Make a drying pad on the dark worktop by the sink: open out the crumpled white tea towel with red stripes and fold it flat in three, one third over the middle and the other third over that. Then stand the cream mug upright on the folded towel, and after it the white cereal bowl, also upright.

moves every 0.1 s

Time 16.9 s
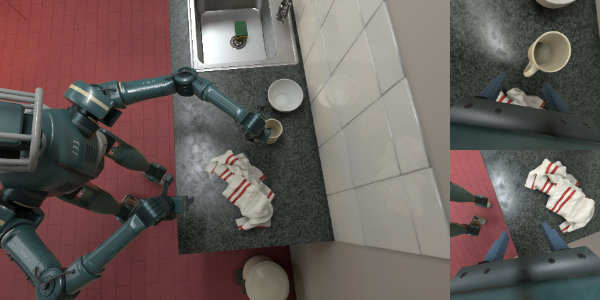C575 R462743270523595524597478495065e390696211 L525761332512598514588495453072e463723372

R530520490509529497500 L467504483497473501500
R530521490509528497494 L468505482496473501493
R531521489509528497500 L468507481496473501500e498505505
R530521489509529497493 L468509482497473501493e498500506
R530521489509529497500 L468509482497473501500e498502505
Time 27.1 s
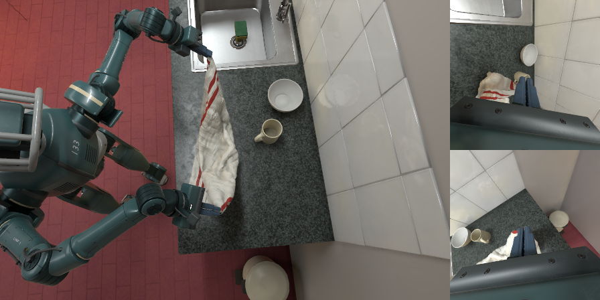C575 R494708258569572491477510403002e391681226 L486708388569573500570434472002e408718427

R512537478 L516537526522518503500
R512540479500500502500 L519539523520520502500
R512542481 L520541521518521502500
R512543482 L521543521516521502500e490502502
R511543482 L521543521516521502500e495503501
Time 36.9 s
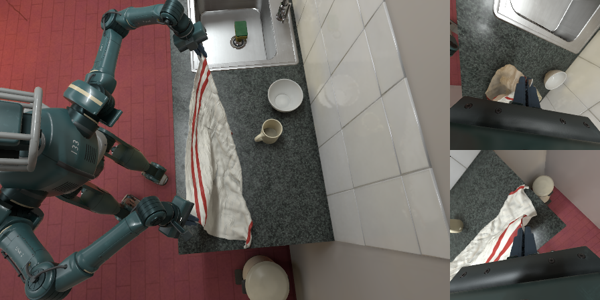C575 R474732253542590490457509410002e390687215 L478732402538592489591465524002e396719429

R511456484494489488500 L470456488493500489500e481505501
R505455487495491489500 L472455490492500490500e481497501
R498453490496493488500 L474453492490501490500
R490450494497495487500 L477450494487502490500e485490500
R485449496498498487500e486489491 L480449497485502491500e483484500
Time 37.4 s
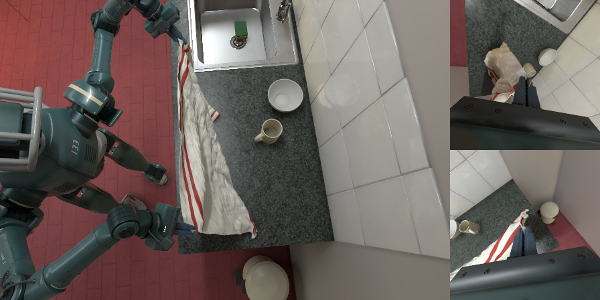C575 R474703246564576490475509404002e380679209 L462704397556578471582453531002e387719429

R481448497498499488500e475482491 L481448498485503492500e491487500
R481449497498499488500e471477493 L481447498484503492500
R480447497498499487500 L481446499484503491500
R480450497499499488500 L480448500485503492500
R480453497499499489500 L480454499485503494500
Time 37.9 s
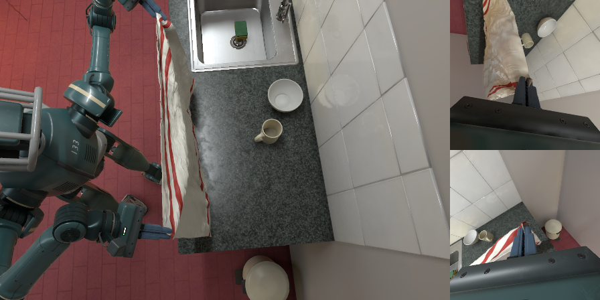C575 R464676245580559489479511403002e367670205 L451676397563558449577451541002e386713429

R479461497499499491500 L479461499484503496500
R477474497499499495500 L478474499484505499500
R476487497 L477487499484506503500
R477496497 L476495499485507506500
R476499497500500502500 L475499500485508508500
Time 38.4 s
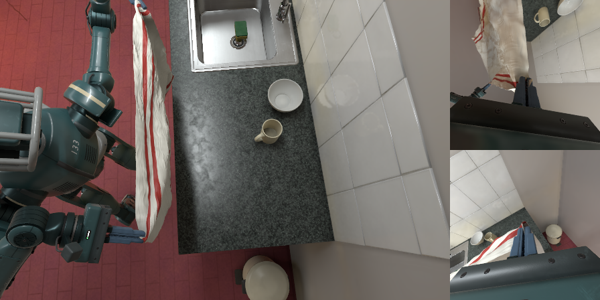C575 R451666243584554489480512403002e357668201 L439666396555542428583467545002e386713429

R475500496 L475500500485508508500
R476500496500500502500 L475500499485508508500
R477500497500500503500 L476500499485508508500
R479500497 L478500500487507507500
R483501497 L483500501490505505500
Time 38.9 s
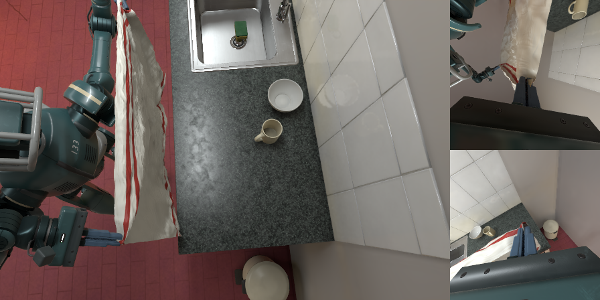C575 R439666242582557490480511403002e349668197 L426666396539528412592491538002e384720429

R489501497500501501500 L489499501493503504500
R495500498 L495499501
hold
R501500499500500500500 L501500501500500500500
hold
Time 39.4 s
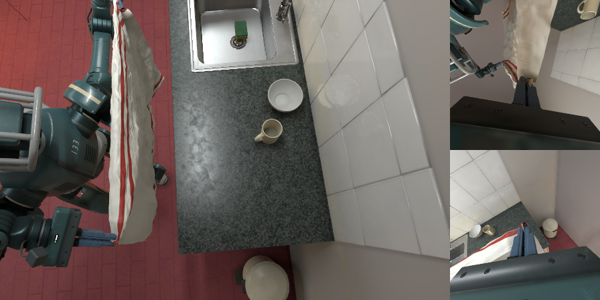C575 R436666241581558490480511403002e347668196 L424666396536525410593495536002e384722429

hold
hold
hold
hold
hold
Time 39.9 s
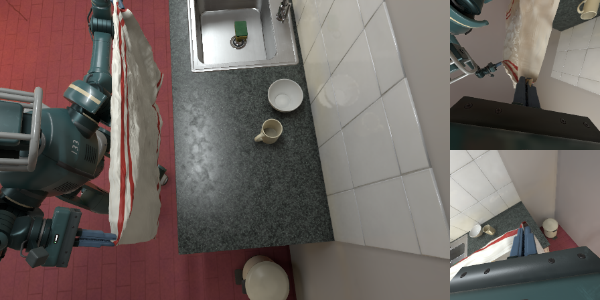C575 R436666241581558490480511403002e347668196 L424666396536525410593495536002e384722429

hold
hold
hold
hold
hold
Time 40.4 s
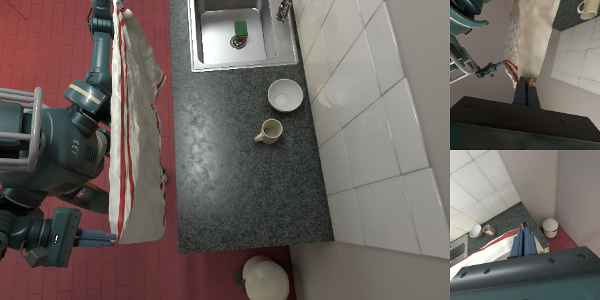C575 R436666241581558490480511403002e347668196 L424666396536525410593495536002e384722429

hold
hold
hold
hold
hold
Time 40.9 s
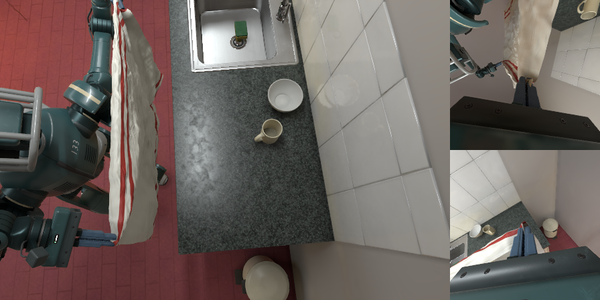C575 R436666241581558490480511403002e347668196 L424666396536525410593495536002e384722429

hold
hold
hold
hold
hold
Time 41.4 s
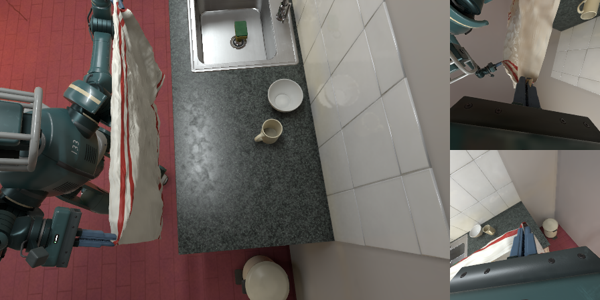C575 R436666241581558490480511403002e347668196 L424666396536525410593495536002e384722429

hold
hold
hold
hold
hold
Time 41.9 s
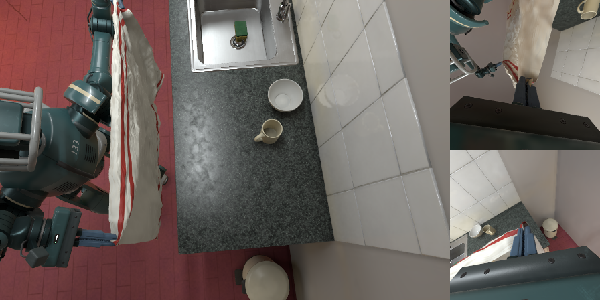C575 R436666241581558490480511403002e347668196 L424666396536525410593495536002e384722429

hold
hold
hold
hold
hold
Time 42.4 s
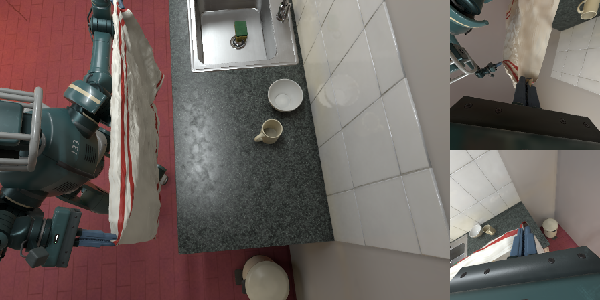C575 R436666241581558490480511403002e347668196 L424666396536525410593495536002e384722429

R502508499500500502500e498499500 L500507501499499499500
R502517499500500504500e500501499 L501517501
R503529500500501506500 L503530501499497498500
R507539501501501508500 L506538500501495496500
R514539502501500508500 L513538501508493495500
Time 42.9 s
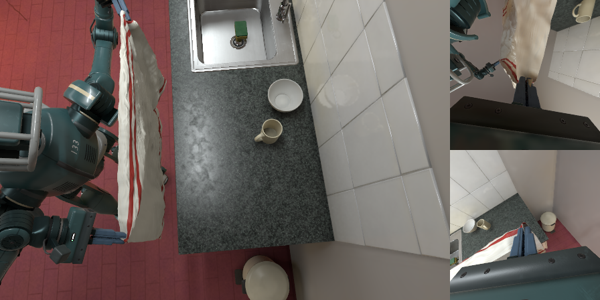C575 R438679242575565490478511403002e349670195 L426679395541523412591491540002e380734427

R521534502501500507500 L521533502516492494500
R528526502501500505500 L529526502523491495500
R533519502500500503500 L533519502528491497500
R535515502 L535515503530493500500e501470506
R537514503500500500500 L538514503529494502500e495462505
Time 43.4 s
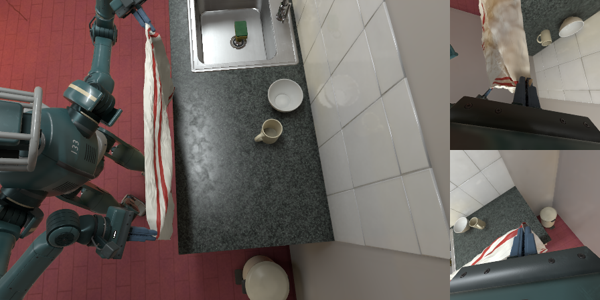C575 R455691243570571491477510403002e361673198 L442691396554557437584466542002e381730428

R541516503 L541516503527494502500e495462504
R545518504e529509517 L545519504526494502500e504468502
R547520504 L548520504524494501500
R548519504 L549521504523494501500
R549521504500500499500 L549522504522493501500
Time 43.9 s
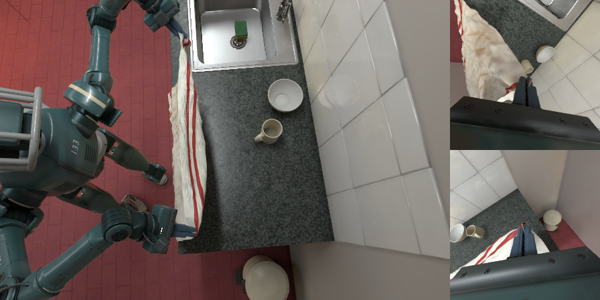C575 R479702245570571491477510403002e378678208 L467702398556579476582452531002e386713429

R550521503 L550521504521493500500
R550522504500500497500 L549522505519495501500
R548522504500500494500 L548523505515496502500
R548523504499500490500 L548525504509497502500
R547525503498499487500 L547526504504498503500e537503493
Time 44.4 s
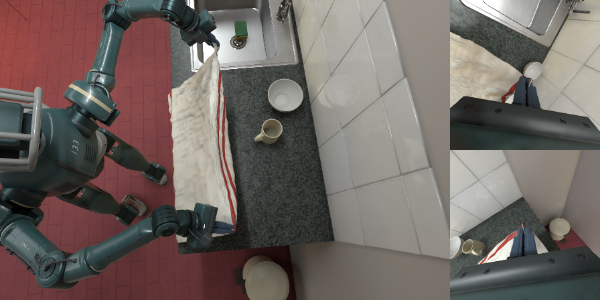C575 R506714248577564491478512403002e394689221 L493714401553585502582448524002e403705427

R545525503498499486500 L544525504501498503500e536507492
R541522503498499487500 L541524504501499503500
R531516503498500490500 L531518503500499502500
R520510502499500493500 L520511502500499502500
R509504501 L509504501
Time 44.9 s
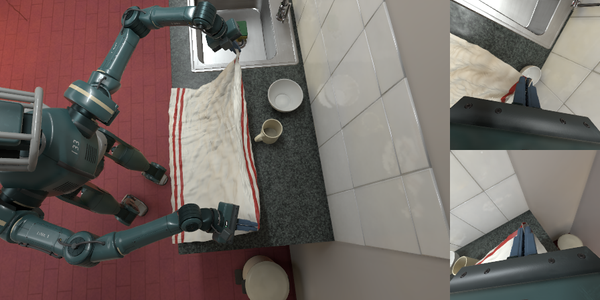C575 R522724249587549490481512403002e402701232 L510724402549587504584452525002e419709423

R502501499500500498500 L502501500
R500500500
hold
hold
hold
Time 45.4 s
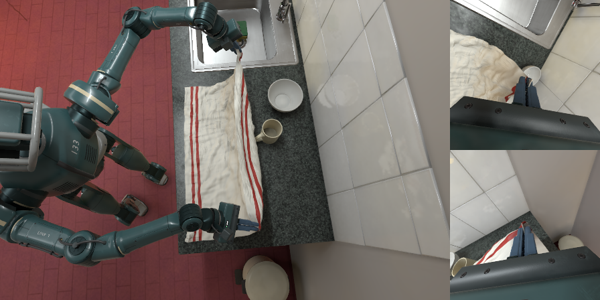C575 R523724249587548489481512403002e403702233 L510724402549587504584452525002e420709422

hold
hold
hold
hold
hold
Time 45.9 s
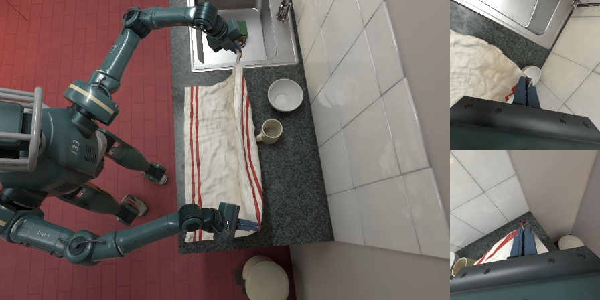C575 R523724249587548489481512403002e403702233 L510724402549587504584452525002e420709422

hold
hold
hold
hold
hold
hold
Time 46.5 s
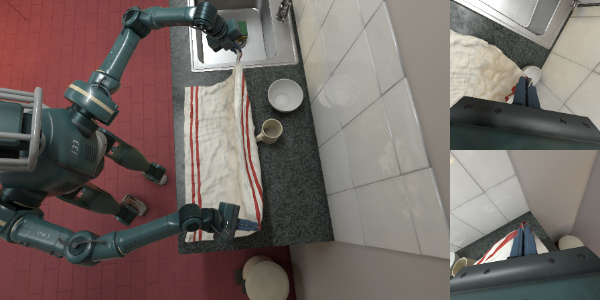C575 R523724249587548489481512403002e403702233 L510724402549587504584452525002e420709422

R501505499 L504505500
R502511499 L509511500500500502500
R504520500 L516521500500500504500
R505528499 L521528500500500506500
R505535499 L522534500500500507500
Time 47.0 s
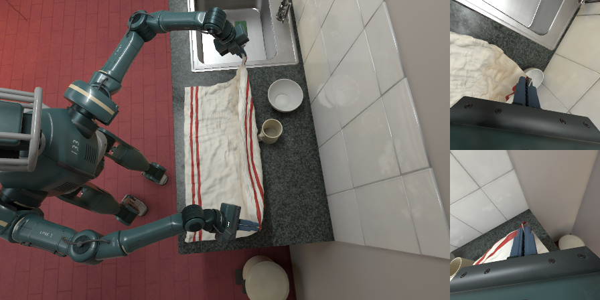C575 R524730249587548490481512403002e404706234 L515730402545589504586456525002e426712420

R505537499 L518538500500500508500
R501539500500500501500 L510540500500500509500
R497540500500500502500 L501540499499500509500
R490539499500500503500 L490538498499500509500
R482537498500500506500 L480535498500500509500
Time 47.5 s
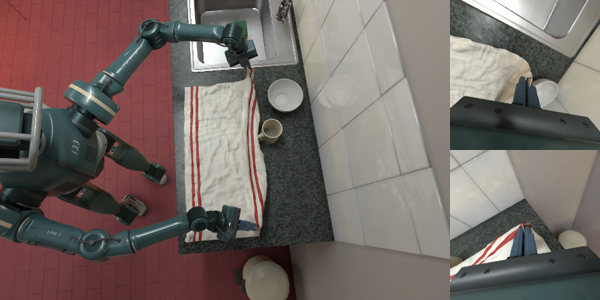C575 R523753249586550489481512403002e404716233 L520753402528596503593472525002e432716416

R476533497501500509500e494501480 L473532498500501508500
R473531498502500511500e494499481 L470530497499501506500
R474528498502500512500e495499485 L472527498500500502500
R478525499502501513500 L476524498500500496500
R483521498501501513500 L482520499500501490500
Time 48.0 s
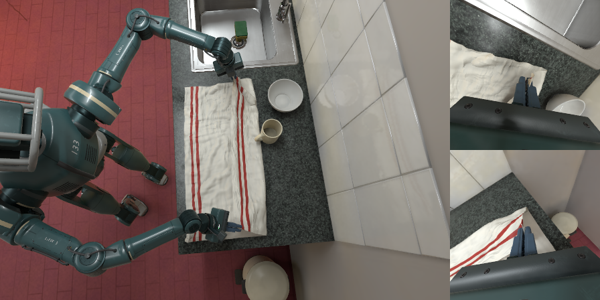C575 R510769247574566490478511403002e401716224 L505769400523597503594477525002e421708422

R486518500501500512500 L485517500501501485500
R488518500502500512500 L487517499501501483500
R490518500502501511500 L489517498501502484500
R491518499501500509500 L490518499500501487500e484494504
R492518499501499508500 L491518499500501490500
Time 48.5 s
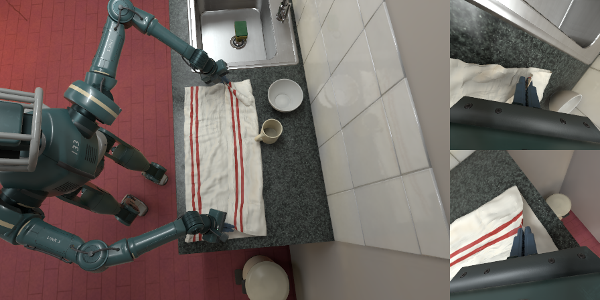C575 R504778247560580492475509404002e402719226 L498778400547588504586454523002e409699425

R494514499 L494513499500501493500
R496509500500500503500 L496509499500500496500
R498504500 L498504500
L500502500
R500500499
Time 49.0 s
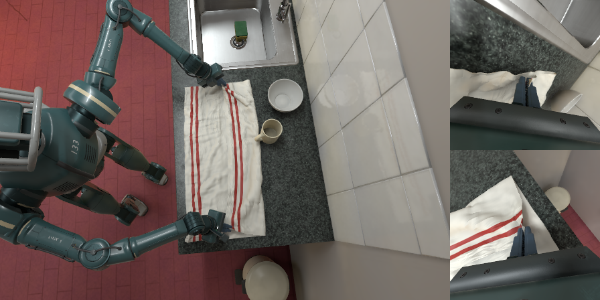C575 R502784247554584493475507403002e402721227 L496784400555584503581446523002e407699425

L500500500
hold
hold
hold
R501500498 L499500501
R501500497
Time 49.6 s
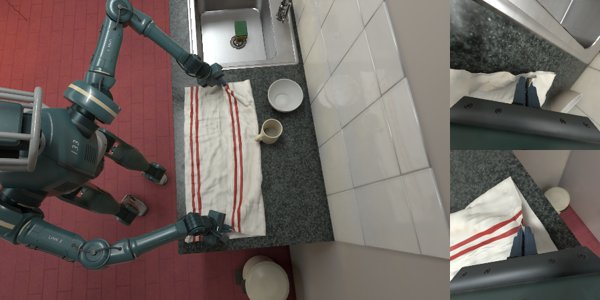C575 R502784246554584492475507403002e402721227 L496784400554584503581446523002e407699425

R501500497 L498500501
R501500497 L498500501
R501500497 L499500501
L500500501
hold
hold
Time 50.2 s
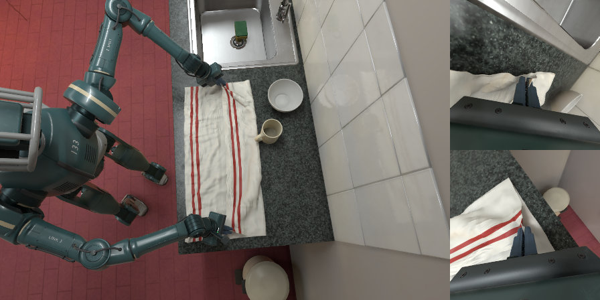C575 R503784245554584493475507403002e402722227 L495784400554584503581447523002e407699425

hold
R500500500500500500530 L500500500500500500528
hold
hold
hold
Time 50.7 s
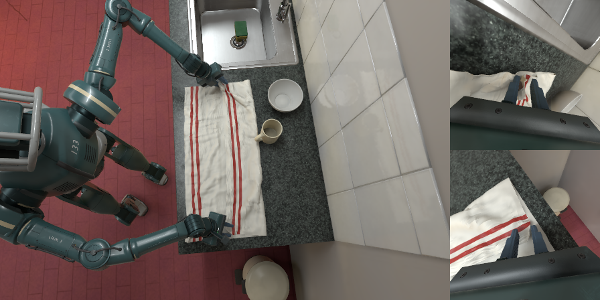C575 R503784245554584493475507403031e402722227 L495784400554584503581447523028e407699425

hold
hold
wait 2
R497493501 L497492500
R494484501 L494484499
R487475499501502501500 L487476499500502502500
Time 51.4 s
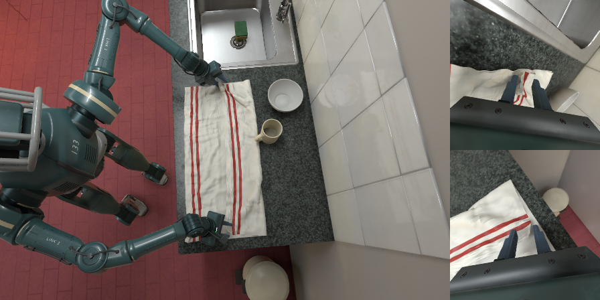C575 R501779245554584492475507403032e401719225 L493779400554584503581447523030e404697425

R480473498502506503500 L480473498500504504503
R472479496505512507500 L473478497501507508500
R466488494507518511503 L468488497502511512500
R462497491509522514500 L464496497502514516500e485490497
R460501491509524515500 L462500496502515518500
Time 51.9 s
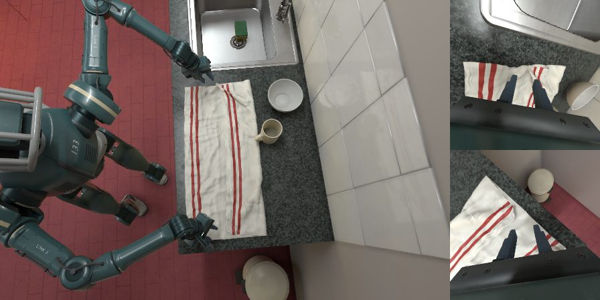C575 R486771242539591489450511414035e397710216 L479772399539592498592462508033e394688424

R459502490510525516500 L461501496502516518500
R459502491510525516500 L461502497503516518503
R460502492509524516500 L461502497503515517500
R464501493508522515500 L465501498502513516500
R472501494507518511500 L474500499501510512500
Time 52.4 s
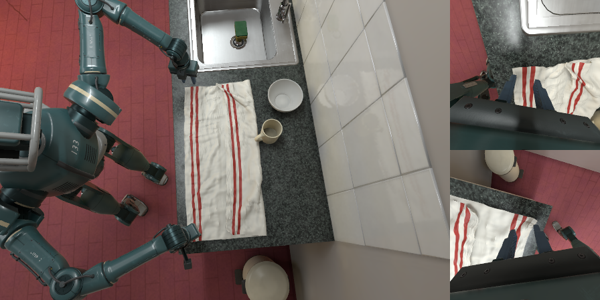C575 R465772237508600494416504445035e392709209 L458772397507600495598492480036e390685422

R482502497505512507500 L483500499501507508500
R491501499502505504500 L491500499501504504500
hold
hold
hold
hold
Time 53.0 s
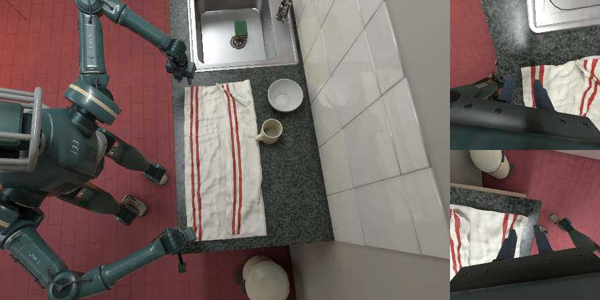C575 R460772237501600498411500455035e391709207 L453772397499600496596500473036e390684422

R501506500 L500505500
R501512500 L499512500
R501520500 L499520499
R502526501 L499525499
R501527501 L499525500
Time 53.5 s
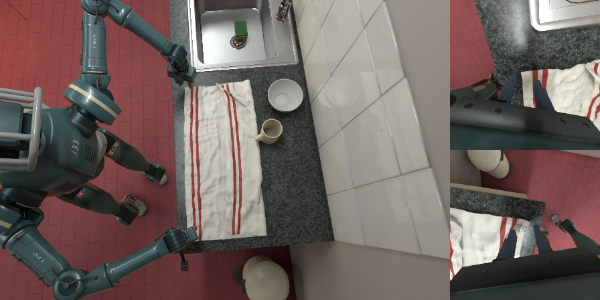C575 R460781237501600498411500455035e392713207 L453781397499600496596500473036e394685422

R501523501 L499522500
R501518500 L499517500
R500513500 L500513500
R500508500 L500508500
R500505500 L500504500e501505502
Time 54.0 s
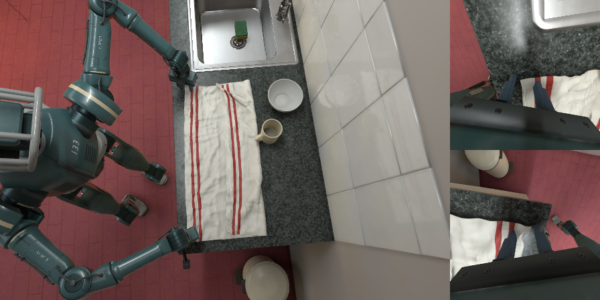C575 R461789237501600498411500455035e392718208 L452788397499600496596500473036e398688423

L500502500
L500501500
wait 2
L500503500
L500505500
R500503500 L500506500500500501500
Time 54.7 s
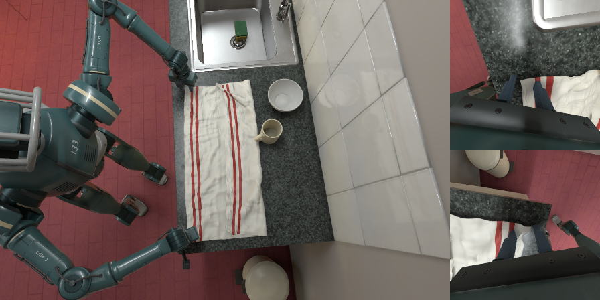C575 R461789237502600498411501455035e392718208 L452788397500600496596499473036e398689423

hold
hold
R503503502500501501465 L504504499500500501464
R506503503 L507503498
R505503503 L506503498
hold
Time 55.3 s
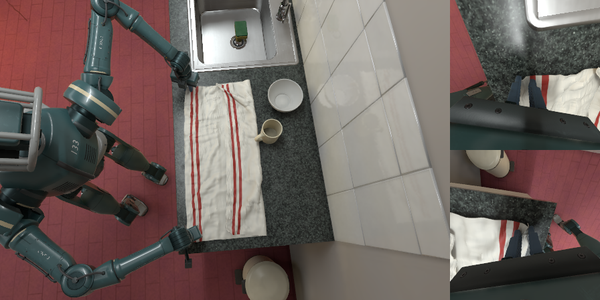C575 R463789238501600499410501456010e394718210 L455788396500600496596499473012e399689424

hold
hold
hold
hold
hold
R496500500 L495499499500500502500
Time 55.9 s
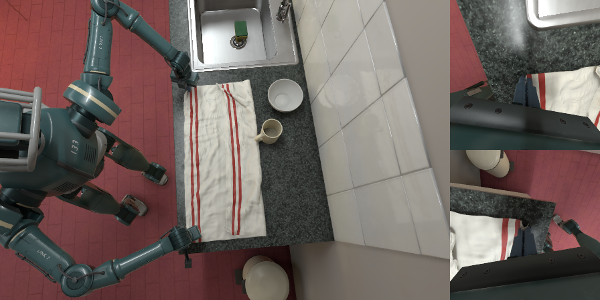C575 R462788238501600498410500455002e394718210 L454788396500600497596499473002e399689424

R490496500 L488495498500499503500
R479492499 L478492497500499505500
R470489498 L467490497500499509500
R463491497501501501500 L459492496500498513500
R460496497 L455496496501498515500
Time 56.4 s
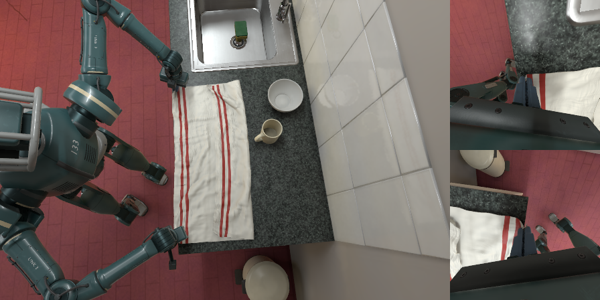C575 R448784237501600499410500456002e386714200 L438784394484599497596515476002e394684422

R460497497501502501500 L454497496501498516500
R463494498500502500500 L458495497501497515500
R475487498500503498500 L471488498503496511500
R489479499500504497500e487485492 L486480498504495507500e492492495
R506471501501505496500 L503473499505494502500e489493496
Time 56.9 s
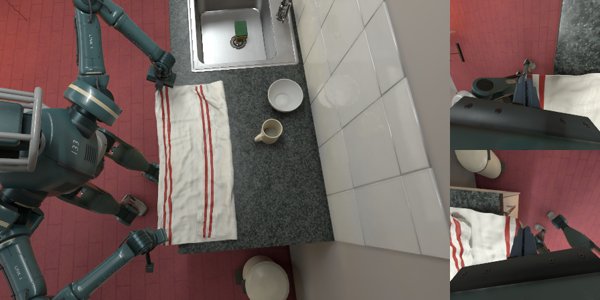C575 R435777236504600499408504461002e374709191 L423778393465594499593534484002e391679419

R518466502500505494500 L516469501504493497500e488492496
R526466502500505494500 L524469502502492493500e488494496
R532470502500505495500 L529472502500491491500
R536476503501506495500 L534477503498490491500
R539480503501506495500 L537482503498490493500
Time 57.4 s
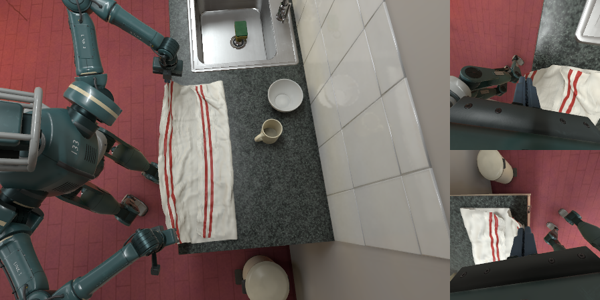C575 R449762237513599499405512470002e379702196 L436764394477597497597523498002e385676418

R542487503500505495500 L540489503498491496500
R543494503500505495500 L541495503499491499500
R544501504501505495500 L541501503499490502500
R543507503501506494500 L540507503499490503500
R541513503500506494500 L538513503500490504500
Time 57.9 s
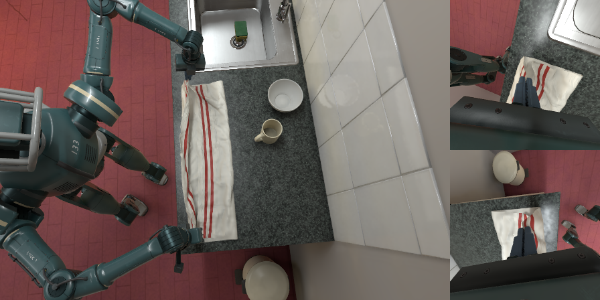C575 R472760239521598499404521480002e391704208 L457762396478597491596523515002e402682420

R539519503500506494500 L537518503501490505500
R537525502501506494500 L534523503500490506500
R533529502501507495500 L530527503500489506500
R527530502500506495500 L524528503500490505500
R522529501500505496500 L519528502501492504500
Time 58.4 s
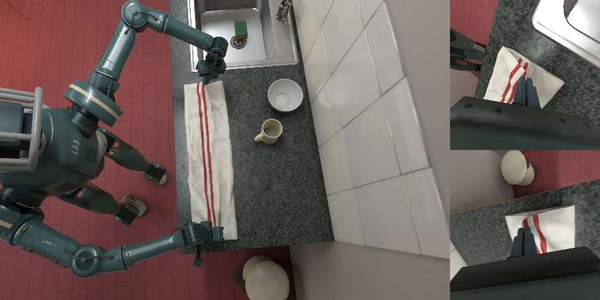C575 R491774241530595497405530492002e401714223 L476775398469594486588534534002e422698419

R516527500500503497500 L514525501501494503500
R511524500500502498500 L510521501500496502500
R507517500500502498500 L506515501500498501500
R504511501 L504510500500499501500
R502505500 L502504500
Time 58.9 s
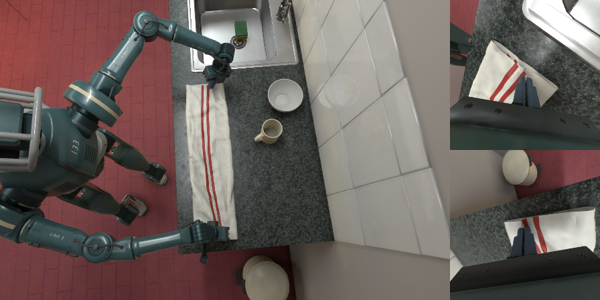C575 R496784241533594496406533495002e404722232 L480784398466593485584537539002e428709418

hold
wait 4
L500500500
hold
hold
R502500500500500499500 L503500500
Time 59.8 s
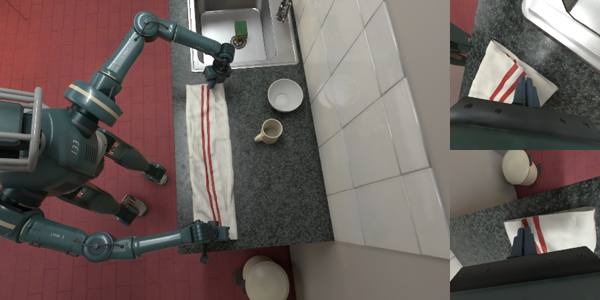C575 R496784241533594496406533495002e404722232 L480784398466593485585537539002e429709418

R504500500500500498500 L506500501
R507500500499500496500 L510500502
R509500500499500495500 L513500502
R510500499499500495500 L515500502
R509500499499500495500 L514500503
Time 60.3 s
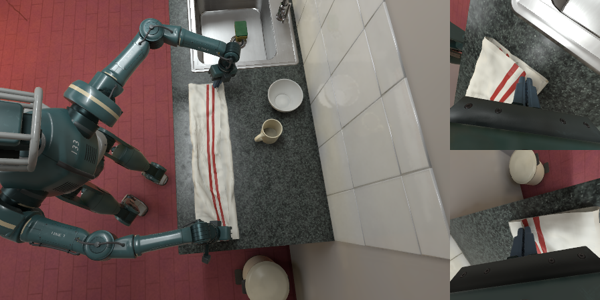C575 R500784241540591495409540494002e404723233 L487784399466593485585537538002e432716416

R508500500500500496500 L511501502
R505500500500500497500 L507500501500499500500
L504500501
hold
L500500500
hold
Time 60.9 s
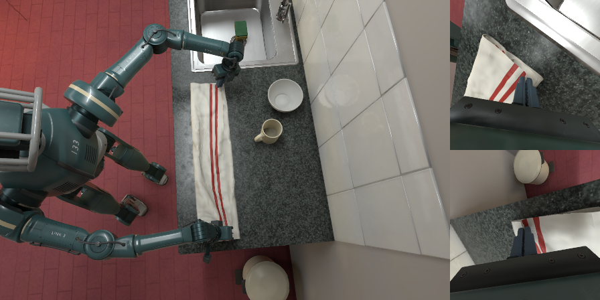C575 R502784241543590495410543494002e404724234 L490784399466593484584537539002e434721415

hold
R501497499 L500498501
R501495499 L500495501
R500492499 L500491501
R500490499 L500490502
R501493498 L501494502
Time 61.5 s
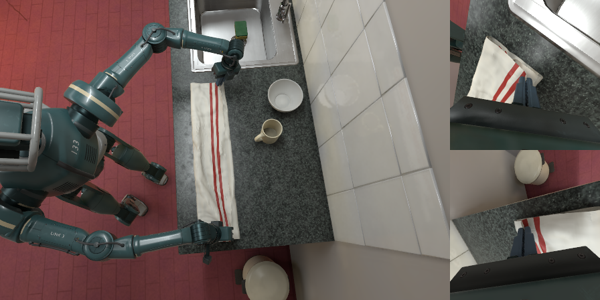C575 R502781240543590495410543494002e404722233 L490781400467593485584537539002e434720415

R502499498
R502506500 L501506501
R502510500 L502510501
R502510500 L501510500
R501507500 L501506500
